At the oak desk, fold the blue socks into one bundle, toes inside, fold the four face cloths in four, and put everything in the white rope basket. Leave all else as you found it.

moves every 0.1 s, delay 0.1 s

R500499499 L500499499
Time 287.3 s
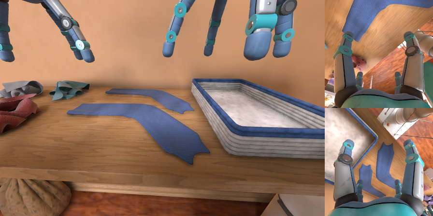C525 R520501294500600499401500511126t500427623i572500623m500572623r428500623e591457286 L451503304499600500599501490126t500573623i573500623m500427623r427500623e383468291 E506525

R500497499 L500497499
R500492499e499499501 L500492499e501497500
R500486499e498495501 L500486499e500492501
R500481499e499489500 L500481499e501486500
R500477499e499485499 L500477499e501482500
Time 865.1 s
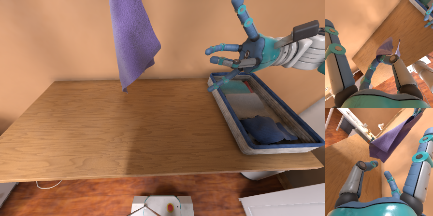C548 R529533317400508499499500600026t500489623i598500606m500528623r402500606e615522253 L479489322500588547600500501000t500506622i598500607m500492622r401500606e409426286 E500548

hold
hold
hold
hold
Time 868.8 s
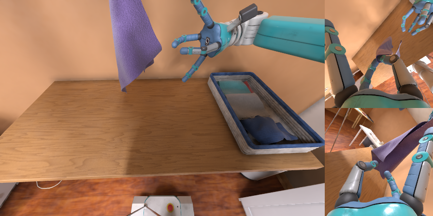C548 R510530324410509457457500590026t500489623i598500606m500528623r402500606e588514280 L479489323500588547600500501000t500506622i598500607m500492622r401500606e409426286 E500548

R486498503500492499500
R490498501501494499500
hold
hold
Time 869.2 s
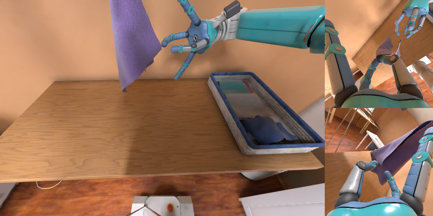C548 R505530325416510447447500585026t500489623i598500606m500528623r402500606e574507287 L479489323500588547600500501000t500506622i598500607m500492622r401500606e409426286 E500548

R500499499
hold
hold
R497499499
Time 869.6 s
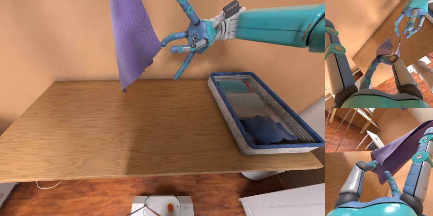C548 R504530325416511447447500585026t500489623i598500606m500528623r402500606e574507287 L479489323500588547600500501000t500506622i598500607m500492622r401500606e409426286 E500548

R495499498
R490498496
R486498495
R485498495
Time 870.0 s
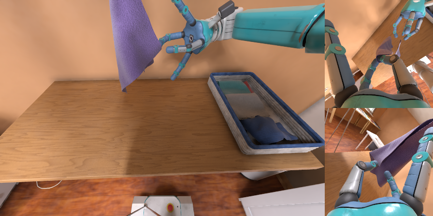C548 R501530324416511447447500585026t500489623i598500606m500528623r402500606e572507287 L479489323500588547600500501000t500506622i598500607m500492622r401500606e409426286 E500548

R485498495
R488499496
R493499497
hold
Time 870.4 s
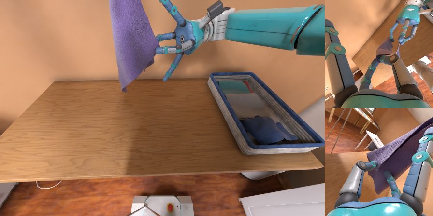C548 R495530323416510447447500585026t500489623i598500606m500528623r402500606e570508287 L479489323500588547600500501000t500506622i598500607m500492622r401500606e409426286 E500548

R499498499
hold
hold
hold
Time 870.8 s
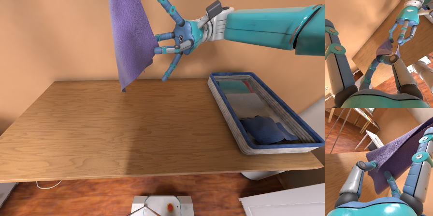C548 R495530323416511447447500585026t500489623i598500606m500528623r402500606e569508287 L479489323500588547600500501000t500506622i598500607m500492622r401500606e409426286 E500548

hold
Rm500491500
R500499499m500491502
Rm500491502
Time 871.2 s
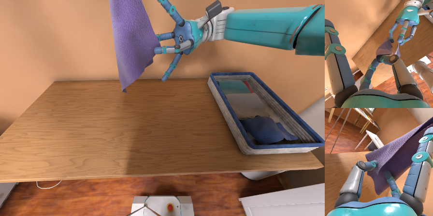C548 R495530323416511447447500585023t500489623i598500606m500525624r402500606e569508287 L479489323500588547600500501000t500506622i598500607m500492622r401500606e409426286 E500548

Rm500491501
Rm500488498
Rm500486497
hold
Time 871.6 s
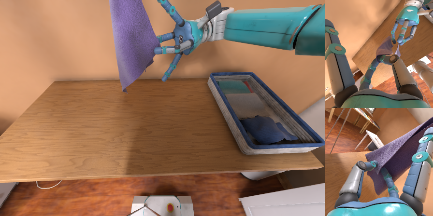C548 R495530323416511447447500585012t500489623i598500606m500514625r402500606e569508287 L479489323500588547600500501000t500506622i598500607m500492622r401500606e409426286 E500548

hold
Rm500497499
hold
hold
Rt500513494m500493494
